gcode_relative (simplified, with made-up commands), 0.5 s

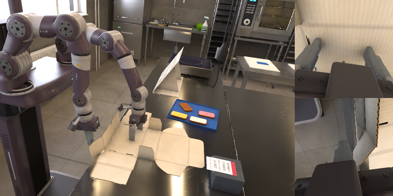R 346 -142 46, 13 2 -99, 99 3 13, 0. L 510 33 15, 0 0 -100, -12 -99 0, 93. Base. Camera 725 -863 691, -17 87 -46, 97 24 9

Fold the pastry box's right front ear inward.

T1 G91 G1 X68.7 Y-29.8 Z-1.2 A-1.2 B7.4 C-25.2 S0.0
T2 G91 G1 X0.0 Y0.0 Z0.0 A0.0 B0.0 C0.0 S93.6
